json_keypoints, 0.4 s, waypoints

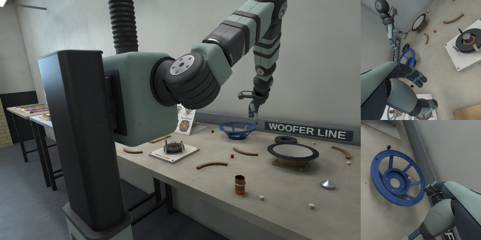R 574 -136 115, 0 1 -100, 82 57 0, 81, tips 13 -19 99, 18 97 99, 4 98 100, -11 98 97. L 411 258 170, 1 0 -100, -34 94 0, 35, tips 12 -16 105, 20 -63 106, 6 -63 106, -9 -34 55. Base. Camera -292 -510 351, 71 67 -23, 67 -74 -7
{"right": {"points": [573.9, -137.0, 235.0, 532.6, -164.9, 114.8, 615.3, -107.6, 115.3], "thumb": [12.7, -19.0, 99.1], "index": [17.9, 97.1, 99.2], "middle": [3.8, 98.1, 100.5], "ring": [-10.8, 97.8, 97.5]}, "left": {"points": [409.9, 258.1, 290.5, 401.8, 283.8, 170.4, 420.5, 232.5, 170.6], "thumb": [12.4, -15.7, 104.7], "index": [19.6, -62.8, 105.5], "middle": [5.6, -63.0, 105.8], "ring": [-8.7, -34.2, 55.3]}, "base": [0.0, 0.0, 0.000]}

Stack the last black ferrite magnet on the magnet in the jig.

{"right": {"points": [670.2, -241.7, 164.2, 627.5, -267.0, 44.0, 714.9, -217.4, 44.5], "thumb": [12.6, -18.5, 99.5], "index": [17.8, 97.1, 99.2], "middle": [3.9, 97.3, 101.2], "ring": [-10.7, 97.9, 97.4]}, "left": {"points": [410.3, 257.1, 290.6, 402.1, 283.0, 170.5, 420.9, 231.3, 170.7], "thumb": [12.5, -15.8, 104.7], "index": [19.6, -63.1, 105.5], "middle": [5.5, -63.6, 105.8], "ring": [-8.7, -34.2, 55.4]}}
